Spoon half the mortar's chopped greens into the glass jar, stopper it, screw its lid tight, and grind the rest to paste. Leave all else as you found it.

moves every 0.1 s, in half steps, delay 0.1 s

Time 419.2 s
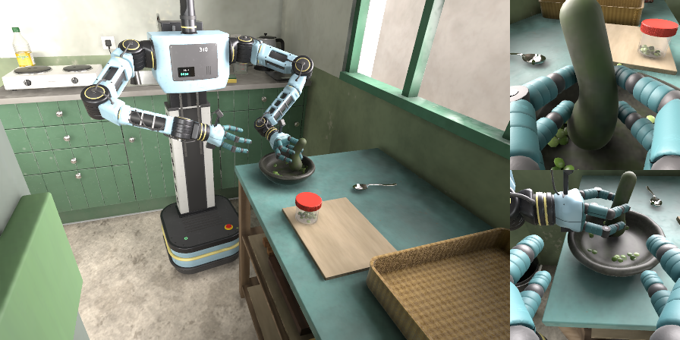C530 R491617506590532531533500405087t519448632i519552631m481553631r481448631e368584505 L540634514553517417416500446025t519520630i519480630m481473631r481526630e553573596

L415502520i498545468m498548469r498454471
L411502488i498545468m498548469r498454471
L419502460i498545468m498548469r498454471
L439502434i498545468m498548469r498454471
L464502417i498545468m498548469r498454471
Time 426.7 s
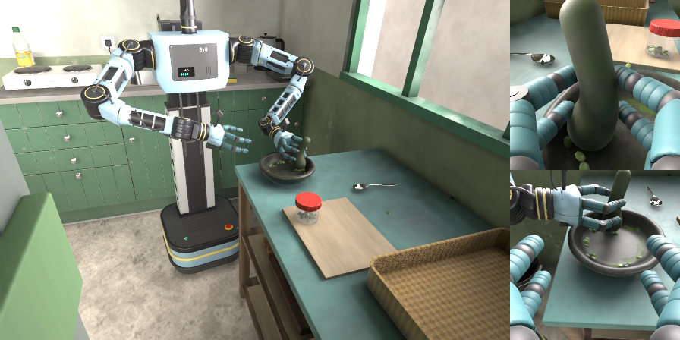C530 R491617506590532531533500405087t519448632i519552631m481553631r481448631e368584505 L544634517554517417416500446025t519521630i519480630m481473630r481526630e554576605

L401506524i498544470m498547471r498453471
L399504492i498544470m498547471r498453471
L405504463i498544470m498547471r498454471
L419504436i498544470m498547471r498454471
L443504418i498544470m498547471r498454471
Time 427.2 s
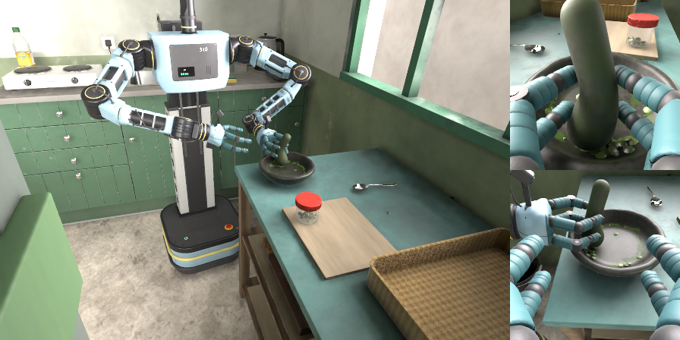C530 R491617506590532531532500405087t519448632i519552631m481553631r481448631e368584505 L525634518554516418416501445025t519521630i519480630m481473630r481526630e549583594

L472504405i498544470m498547471r498454471
L503504403i498544470m498547471r498454471
L535504409i498544470m498547471r498454471
L561504425i498544470m498547471r498454471
L584504448i498544470m498547471r498454471
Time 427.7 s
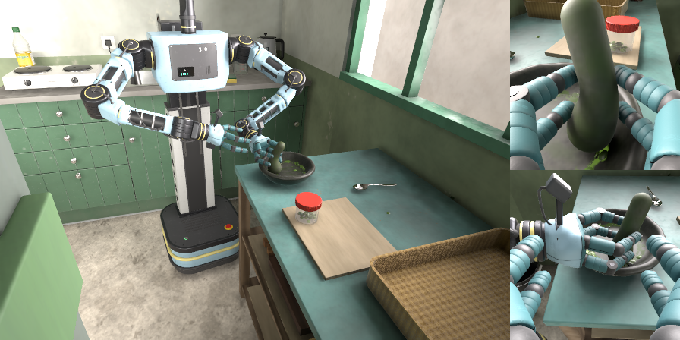C530 R490617506590532531532500405087t519448632i519552631m481553631r481448631e368584505 L525634497554517418416500445025t519521630i519480630m481473630r481526630e544584585

L595504479i498544470m498547471r498454471
L600504512i498544470m498547471r498454471
L594504542i498544470m498547471r498453471
L577504569i498544469m498547471r498453470
L553504586i498544469m498547471r498453470
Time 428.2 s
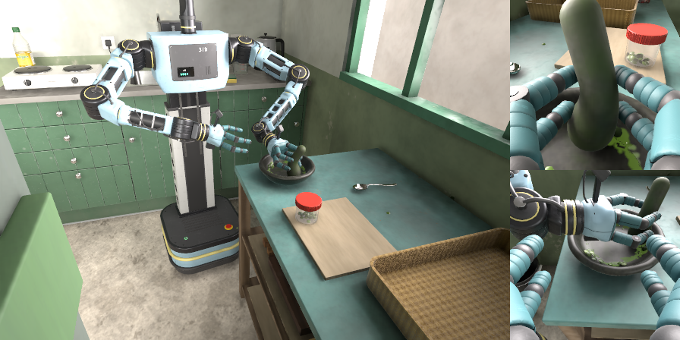C530 R490617505590532531532500405087t519448632i519552631m481553631r481448631e368584505 L542634498553517417416499446025t519521630i519480630m481473630r481526630e551579595

L522504598i498544469m498547471r498453470
L492504601i498544470m498547471r498453471
L460504593i498544470m498547471r498453471
L435504575i498544470m498547471r498453471
L415506551i498544470m498547471r498454471
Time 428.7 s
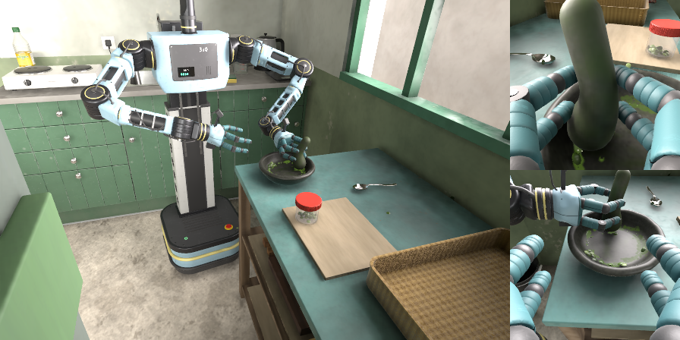C530 R491617506590532531533500405087t519448632i519552631m481553631r481448631e368584505 L544634517553517417416500446025t519521630i519480630m481473630r481526630e554578608

L403506525i498544470m498547471r498454471
L398504494i498544470m498547471r498454471
L405504463i498544470m498547471r498454471
L419504436i498544470m498547471r498454471
L443504418i498544470m498547471r498454471
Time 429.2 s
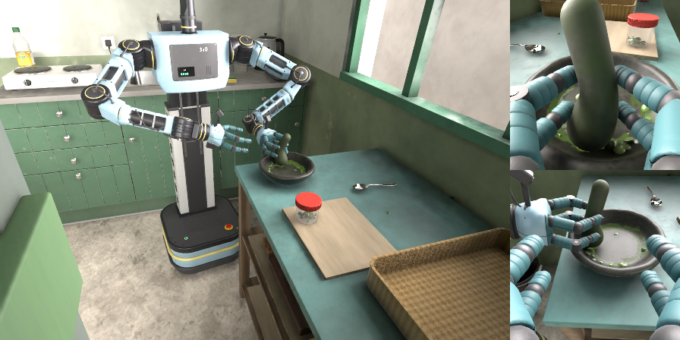C530 R491617506590532531532500405087t519448632i519552631m481553631r481448631e368584505 L525634518554516418416501445025t519521630i519480630m481473630r481526630e549586597

L470504404i498544470m498547471r498454471
L501504402i498544470m498547471r498454471
L533504408i498544470m498547471r498454471
L561504425i498544470m498547471r498454471
L582504447i498544470m498547472r498454471
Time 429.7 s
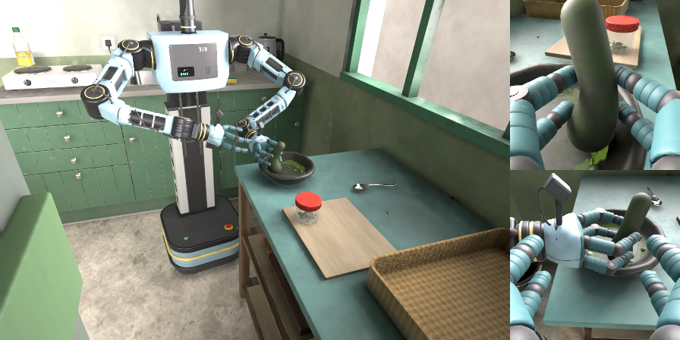C530 R490617506590532531532500405087t519448632i519552631m481553631r481448631e368584505 L525634497554517418416500445025t519521630i519480630m481473630r481526630e544587587

L584504470i498544470m498547472r498454471
L561504488i498544470m498547472r498454471
Li498544470m498547472r498454471
Li498544470m498547472r498454471
Li498544470m498547472r498453471
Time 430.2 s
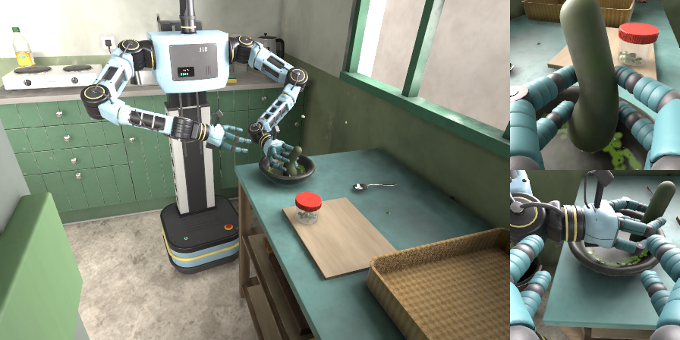C530 R490617506590532531532500405087t519448632i519552631m481553631r481448631e368584505 L535634493554518417416499446025t519521630i519480630m481473630r481526630e547584589

Li498544470m498547472r498453471
Li498544470m498547472r498453471
Li498544470m498547472r498453471
Li498544470m498547472r498453471
Li498544470m498547472r498453471
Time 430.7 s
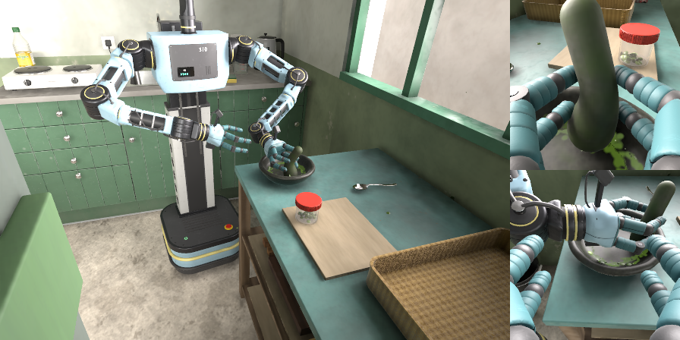C530 R490617506590532531532500405087t519448632i519552631m481553631r481448631e368584505 L535634493554518417416499446025t519521630i519480630m481473630r481526630e547584590

Li498544470m498547472r498453471
Li498544470m498547472r498453471
Li498544470m498547472r498453471
Li498544470m498547472r498453471
Li498544470m498547472r498453471
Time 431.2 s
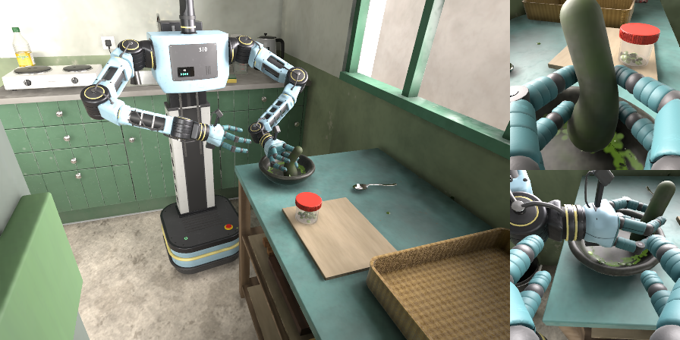C530 R490617506590532531532500405087t519448632i519552631m481553631r481448631e368584505 L535634493554518417416499446025t519521630i519480630m481473630r481526630e547584590

Li499544470m498547472r498453471
Li499544470m498547472r498453471
L520504510i499544470m498547472r499453471
L547506527i499544470m498547472r499453471
L563506546i499544470m498547472r499453470
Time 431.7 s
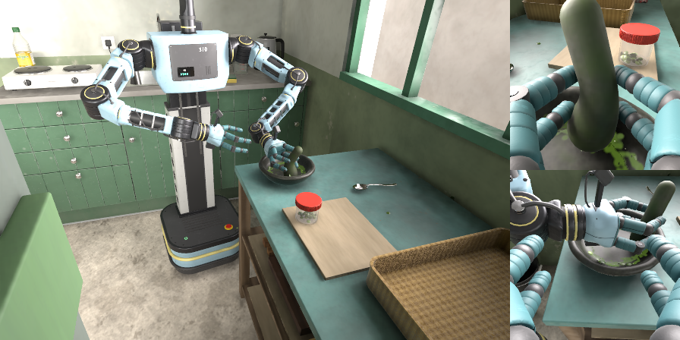C530 R490617505590532531532500405087t519448632i519552631m481553631r481448631e368584505 L537634494553518417416499446025t519521630i519480630m481473630r481526630e548583592

L564506568i499544470m498547472r499453470
L546506582i499544470m498547472r499453470
L523506592i499544470m498547472r499453470
L496506594i499544470m499547472r499453470
L472506588i499544470m499547472r499453470
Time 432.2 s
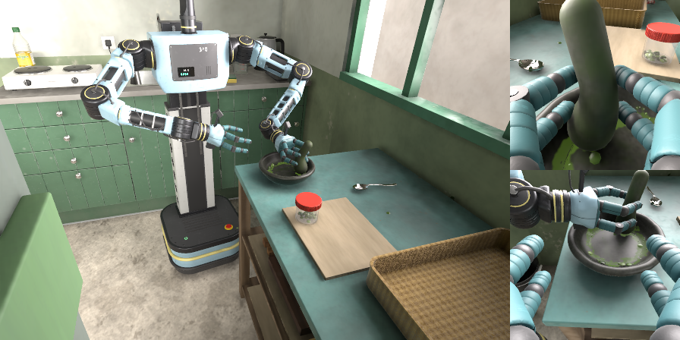C530 R491617506590532531533500405087t519448632i519552631m481553631r481448631e368584505 L546634511553517417416499446025t519521630i519480630m481473630r481526630e553579606

L447506575i499544470m499547472r499453470
L427506558i499544470m499547472r499453470
L412506535i499544470m499547472r499454470
L405506510i499544470m499547471r499454470
L406506485i499544470m499547472r499454471
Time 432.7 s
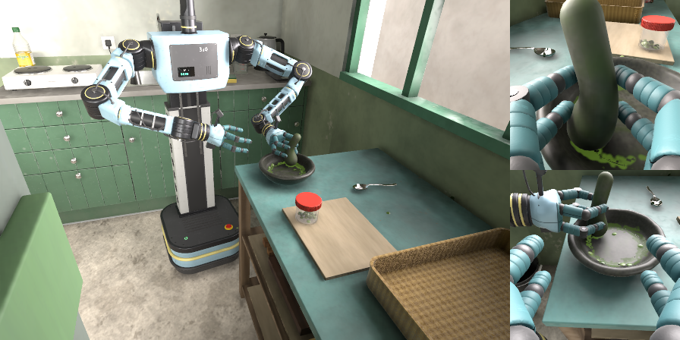C530 R491617506590532531533500405087t519448632i519552631m481553631r481448631e368584505 L535634522554516417416500445025t519521630i519480630m481473630r481526630e552583607

L412506460i499544470m499547472r499454471
L428506437i499544470m499547472r499454471
L448506421i499544470m499547472r499454471
L475504412i499544470m499547472r499454471
L498504407i499544470m499547472r499454471
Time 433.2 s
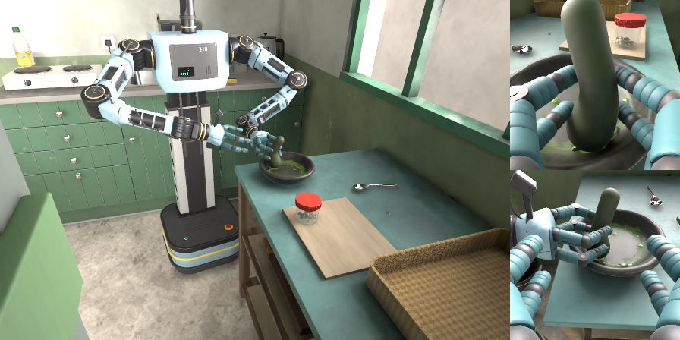C530 R491617506590532531532500405087t519448632i519552631m481553631r481448631e368584505 L520634511554517418416501445025t519521630i519480630m481473630r481525630e545590594

L526504412i499544470m499547472r499454471
L549504424i499544470m499547472r499454471
L570504444i499544470m499547472r499454471
L584504467i499544470m499547472r499454471
L591504493i499544470m499547472r499454471
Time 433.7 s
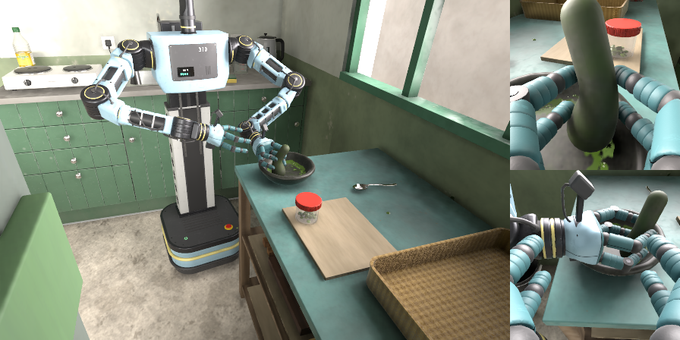C530 R490617505590532531532500405087t519448632i519552631m481553631r481448631e368584505 L530634494554518418416500445025t519521630i519480630m481473630r481526630e545587590

L592504519i499544470m499547472r499454471
L583504544i499544470m499547472r499454471
L571506565i499544470m499547472r499454471
L548506581i499544470m499547472r499453471
L524506590i499544470m499547472r499454471
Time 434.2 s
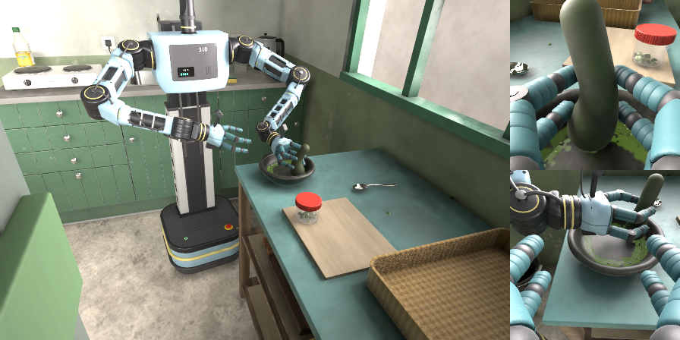C530 R491617505590532531532500405087t519448632i519552631m481553631r481448631e368584505 L545634501553517417416499446025t519521630i519480630m481473630r481526630e551582602

L497506592i499544470m499547472r499453470
L473506589i499544470m499547472r499453470
L448506576i499544470m499547472r499454470
L427506561i499544470m499547472r499454470
L434506542i499544470m499547472r499454470
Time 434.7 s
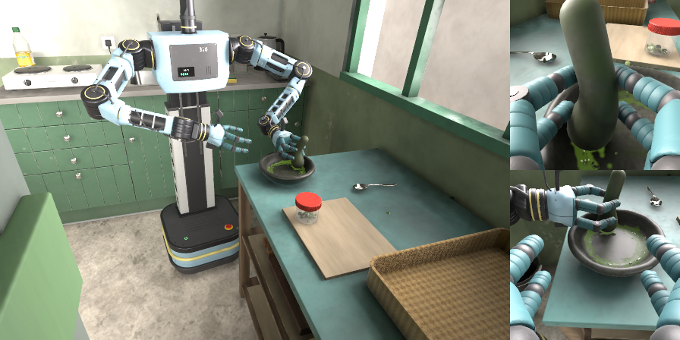C530 R491617506590532531533500405087t519448632i519552631m481553631r481448631e368584505 L542634519554516417416500446024t519520630i519480630m481473630r481526630e553581612

L456506522i499544470m499547472r499454471
Li499544470m499547472r499454470
Li499544470m499547471r499454470
Li499544470m499547471r499454470
Li499544470m499547472r499454471
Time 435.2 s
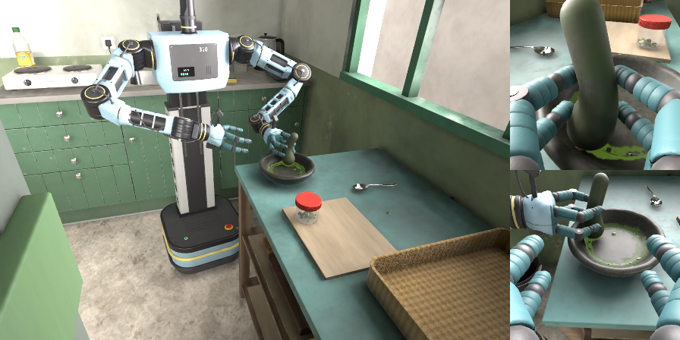C530 R491617506590532531532500405087t519448632i519552631m481553631r481448631e368584505 L536634522554516417416501445024t519520630i519480630m481473630r481526630e552583611

Li499544470m499547472r499454471
Li499544470m499547472r499454470
Li499544470m499547472r499454470
Li499544470m499547471r499454470
L492502502i499544470m499547471r499454470
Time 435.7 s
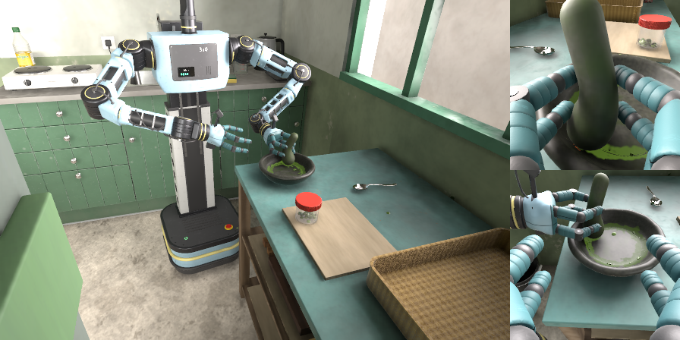C530 R491617506590532531532500405087t519448632i519552631m481553631r481448631e368584505 L536634522554516417416501445024t519520630i519480630m481473630r481526630e552583611

L490488494502500504500i499544470m499547472r499454470
L491470485i499544470m499547472r499454470
L491448480502500504500i499544470m499547472r499454470
L494428482501500503500i499544470m499547472r499454470
L495416485i499544470m499547472r499454470
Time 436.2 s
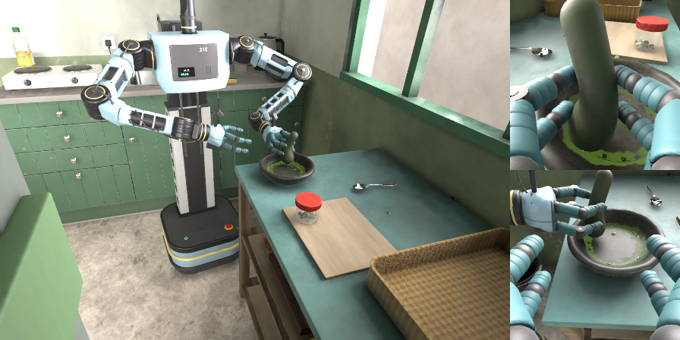C530 R491618505590532531532500405087t519448632i519552631m481553631r481448631e368584505 L535629520554519418416500445025t519521630i519480630m481473630r481526630e553580611

L497410486i499544470m499547472r499454470
L497406486i499544470m499547472r499454470
L496414488i499544470m499547472r499454470
L497442493i499544470m499547472r499454470
L497470498i499544470m499547472r499454470
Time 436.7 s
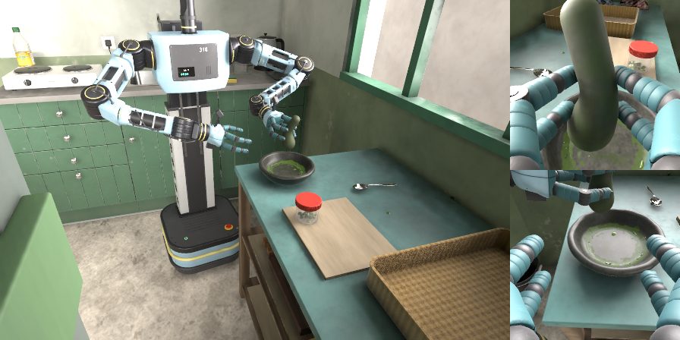C530 R491617506590532531532500405087t519448632i519552631m481553631r481448631e368584505 L534611517554519418416499445025t519521630i519480630m481473630r481526630e555574613

Lt500471486i499544470m499547472r499454470
Li499544470m499547472r499454470
Li499544470m499547472r499454470
Li499544470m499547472r499454470
Li499544470m499547472r499454470
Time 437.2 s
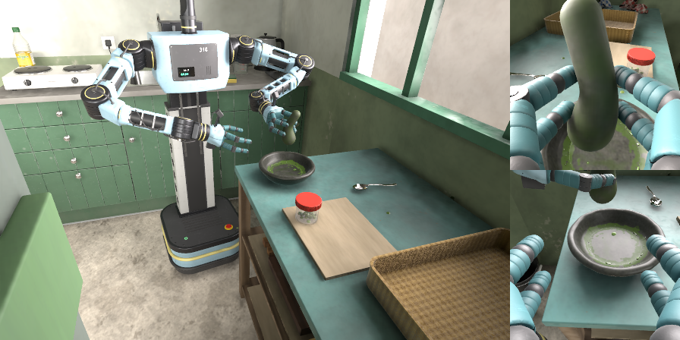C530 R491618506590532531532500405087t519448632i519552631m481553631r481448631e368584505 L534609516554519418416499445025t519520630i519480630m481473630r481526630e555574613

Li499544470m499547472r499454470
Li499544470m499547472r499454470
Li499544470m499547472r499454470
Li499544470m499547472r499454470
Li499544470m499547472r499454470 B500499502
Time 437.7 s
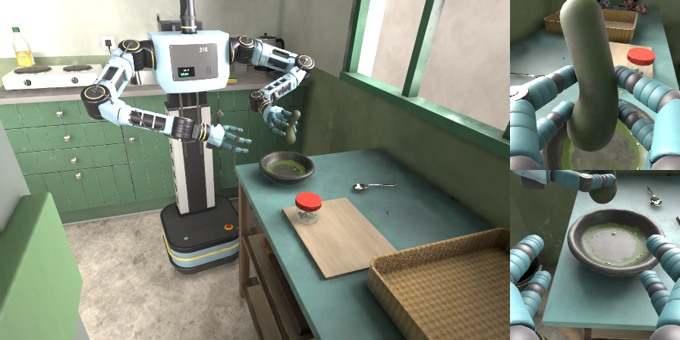C530 R491618506590532531532500405087t519448632i519552631m481553631r481448631e368584505 L534609516554519418416499445025t519520630i519480630m481473630r481526630e555574613

Li499544470m499547472r499454470 B500496506
Li499544470m499547472r499454470 B500492511
Li499544470m499547472r499454470 B501489516
Li499544470m499547472r499454470 B501485521
Li499544470m499547472r499454470 B501482526
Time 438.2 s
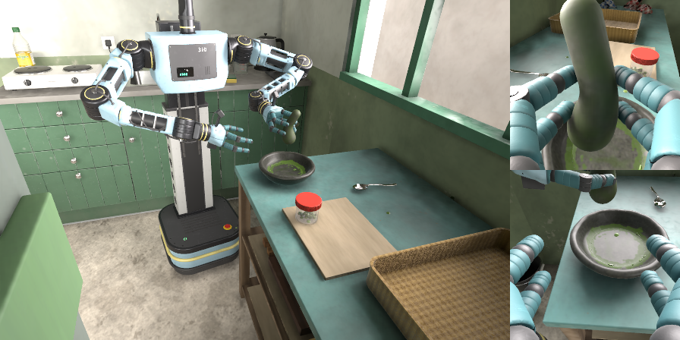C530 R491617506588532534536500407087t519448632i519552631m481553631r481448631e369584500 L534609519557519420419499442025t519520630i519480630m481473630r481526630e550574617

Li499544470m499547472r499454470 B501479530
Li499544470m499547472r499454470 B502476535
Li499544470m499547472r499454470 B502472540
Li499544470m499547472r499454470 B502469544
Li499544470m499547472r499454470 B502466548
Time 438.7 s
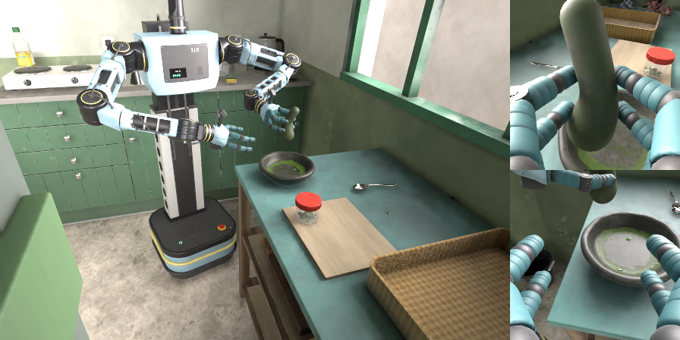C530 R493618509583532546548500412087t519448632i519552631m481553631r481448631e372584486 L534609527567519428427499432025t519520630i519480630m481473630r481526630e535574628

Li499544470m499547472r499454470 B503464552
Li499544470m499547472r499454470 B504461556
Li499544470m499547472r499454470 B504459560
Li499544470m499547472r499454470 B504456563
Li499544470m499547472r499454470 B504454566
